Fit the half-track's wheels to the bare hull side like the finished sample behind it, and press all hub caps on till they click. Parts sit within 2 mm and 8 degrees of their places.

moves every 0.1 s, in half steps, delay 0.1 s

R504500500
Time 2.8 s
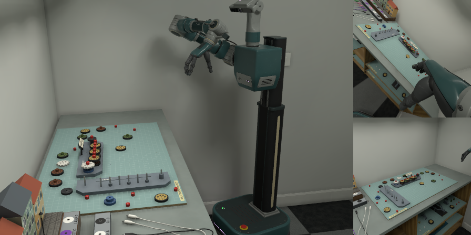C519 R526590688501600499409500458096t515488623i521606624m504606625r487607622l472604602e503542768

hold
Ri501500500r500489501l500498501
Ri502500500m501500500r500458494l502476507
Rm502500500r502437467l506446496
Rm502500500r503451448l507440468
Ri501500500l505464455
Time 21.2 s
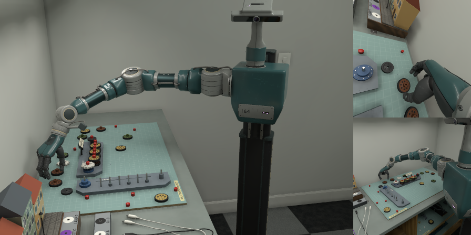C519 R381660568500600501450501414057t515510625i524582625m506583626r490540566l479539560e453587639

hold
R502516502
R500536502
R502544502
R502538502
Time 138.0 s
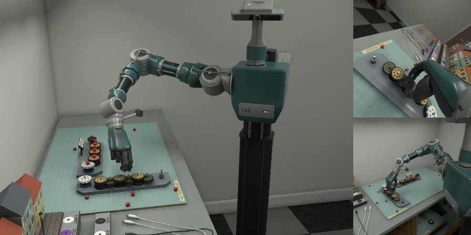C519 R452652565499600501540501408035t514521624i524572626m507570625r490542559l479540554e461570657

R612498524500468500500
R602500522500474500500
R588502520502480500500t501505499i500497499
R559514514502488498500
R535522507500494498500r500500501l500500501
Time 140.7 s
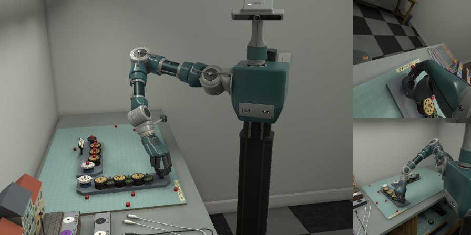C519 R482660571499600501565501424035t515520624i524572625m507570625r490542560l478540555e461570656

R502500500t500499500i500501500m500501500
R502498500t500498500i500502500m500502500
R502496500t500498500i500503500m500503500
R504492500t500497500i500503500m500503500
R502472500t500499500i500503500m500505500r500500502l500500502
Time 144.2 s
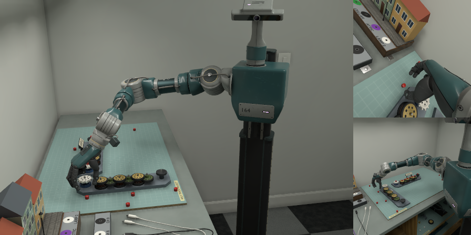C519 R417659541500600501413500450045t515517624i524577626m507577626r490540566l478539559e454597635

hold
R502498502
hold
R502498500
R504502502t500506500i500494500m500494500
R504506504t500511500i500488500m500488500
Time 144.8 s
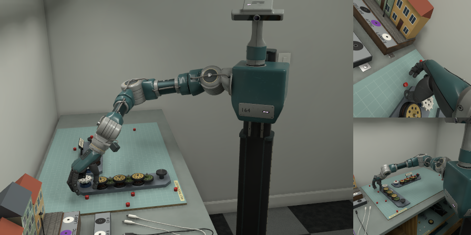C519 R417662541499600501413500450044t515517624i524577626m507577626r490540566l478539559e454599634

R504516506t500504499i499498499m499498499r500501500
R502528504t500500499i500498500m499498500
R504532502t500503500i500496500m500496500
R502524500t500502501i500496500m500495500
R502510502t500503501i500497500
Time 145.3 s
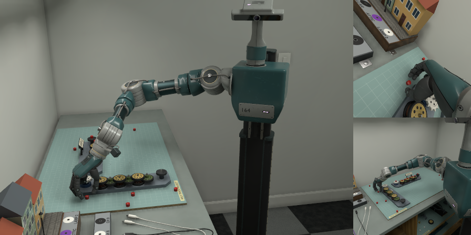C519 R417668541499600501413500450027t515525624i524567626m506567626r490540566l478539559e454600634

R502504502t500501500i500498500m500498500
Rt500505498i499496499m500497499r500500498l500500498
Rt500502500i500499500m501500500r500499500l501500500
Ri500501500m500501500r500500501
Ri500499501m500498501l500500501
Rt500504500i500496500m500495500
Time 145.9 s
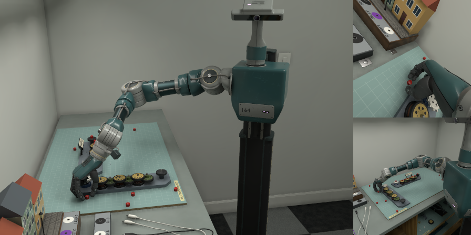C519 R417669541499600501413500450021t515528624i524565625m506565625r490540566l479539559e454601634

Rt500505500i500495500m500495500
Rt500505500i500494500m500494500
Rt500505500i500495500m500495500
Rt500505500i500494500m500495500
Rt500500499m500499500
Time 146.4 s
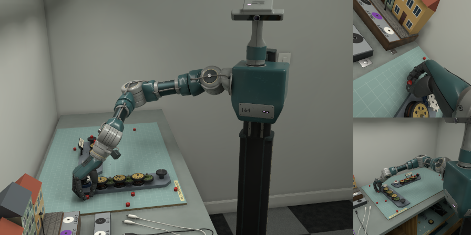C519 R417669541499600501413500450008t515534625i524557626m507557626r490540566l478539560e454601634

Rt500504499i499498499m500498499r500500499l501500499
Rt500505498r500500497l501500498
Rt501507499i500498499m500497499l500500497
Rr500500497
hold
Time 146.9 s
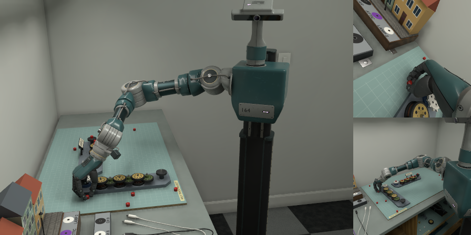C519 R417669541499600501413500450007t515534625i524556626m507556626r490540563l479539557e454601634

hold
hold
R504468502
R504438502
R500422506
R499432514
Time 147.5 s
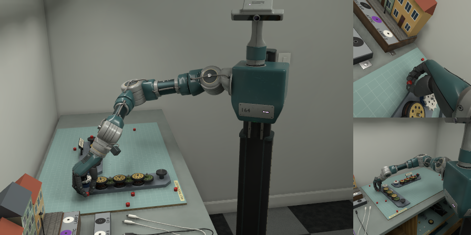C519 R417663541499600500413500450007t515535625i524556626m507556626r490540562l478539556e454599634

R491450537
R484464559
R480480576
R481490574
R486506553
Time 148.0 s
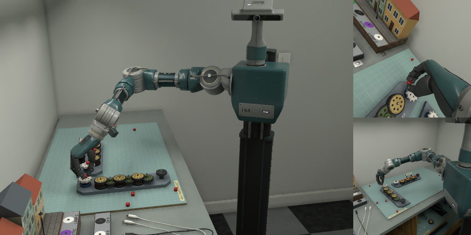C519 R414652551499600501413499450007t515535625i524556626m507556626r490540562l478539556e455585643

R492520531
R497520512
hold
hold
hold
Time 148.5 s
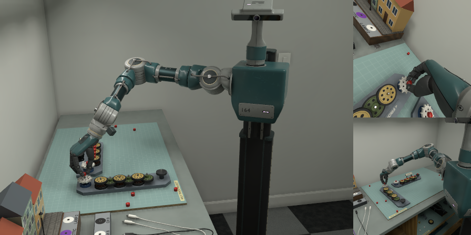C519 R412655559499600501413500450007t515535625i524556626m507556626r490540562l478539556e456579647

R504500502
R504504502
R504510502
R504512502
hold
hold
